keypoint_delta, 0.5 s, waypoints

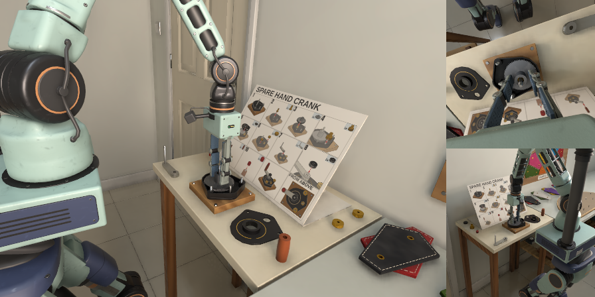R 7 354 656, 1 100 0, -51 0 86, 41. Base. Camera 416, 2 39 92, 100 -5 0

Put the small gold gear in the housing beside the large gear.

R500460511498500502502500494 B499500500
